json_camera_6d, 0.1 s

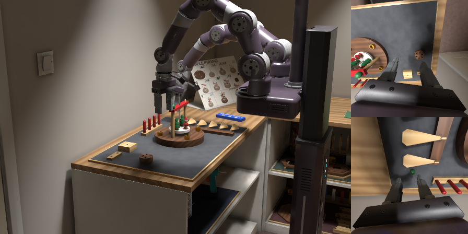R 10 -49 2431, -17 93 31, -25 27 -93, 40. L -46 -33 1887, -1 96 29, -65 22 -73, 57. Base. Camera 728, 0 -96 -28
{"right": {"position": [0.010, -0.049, 2.431], "rotation": [0.954, 0.237, -0.183, -0.245, 0.268, -0.932], "gripper": 0.040}, "left": {"position": [-0.046, -0.033, 1.887], "rotation": [0.758, 0.195, -0.623, -0.652, 0.217, -0.726], "gripper": 0.057}, "base": [0.000, 0.000, 0.000]}

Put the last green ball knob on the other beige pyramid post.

{"right": {"position": [-0.008, -0.022, 2.433], "rotation": [0.948, 0.240, -0.208, -0.270, 0.267, -0.925], "gripper": 0.040}, "left": {"position": [-0.046, -0.032, 1.886], "rotation": [0.758, 0.191, -0.624, -0.653, 0.213, -0.727], "gripper": 0.057}, "base": [0.000, 0.000, 0.000]}
